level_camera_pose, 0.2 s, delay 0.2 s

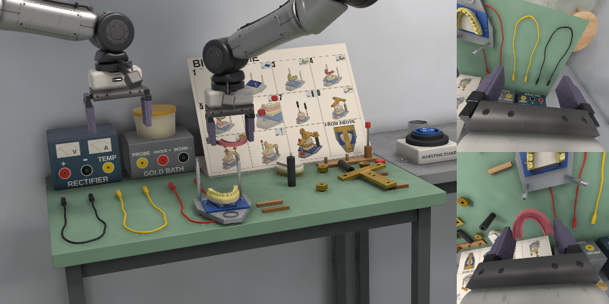R -17 358 1444, 0 100 0, -98 0 -18, 69. L -226 284 1312, 0 100 0, -95 0 -30, 94. Base. Camera 1337, -2 26 96, 100 6 0
R496589611500600500402500482069 L443571578500600500405500470094 B500500500

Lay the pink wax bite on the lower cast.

R491588590500600500402500479065 L444571578
